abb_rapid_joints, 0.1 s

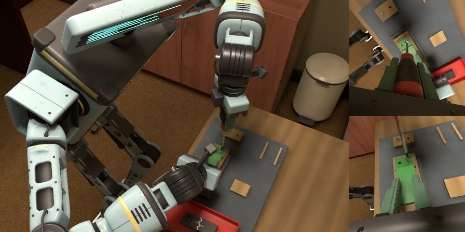R joints 108 55 -77 117 -67 50 -38, 465 -88 931, 2 79 -61, 100 -1 2, 20. L joints 157 5 -102 80 -54 88 115, 474 -31 1062, -1 0 -100, 69 -72 0, 29. Torso joints 341. Base. Camera 652 -632 1821, -31 56 -77, 88 48 0
T_ROB_R: MoveAbsJ [108.5,54.6,-76.8,117.0,-67.2,50.1,-37.8], vmax, fine, tool0;
T_ROB_R: g_MoveTo 19.6;
T_ROB_L: MoveAbsJ [156.9,5.1,-102.4,80.5,-53.6,88.4,114.6], vmax, fine, tool0;
T_ROB_L: g_MoveTo 28.8;
Set_torso [341.2];
Set_base [0.0,0.0,0.0];

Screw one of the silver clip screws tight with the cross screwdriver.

T_ROB_R: MoveAbsJ [108.5,54.5,-77.0,116.9,-67.5,50.2,-37.7], vmax, fine, tool0;
T_ROB_L: MoveAbsJ [155.5,5.4,-101.3,81.1,-55.3,88.7,115.6], vmax, fine, tool0;
T_ROB_L: g_MoveTo 0.0;
Set_base [0.0,0.2,0.0];
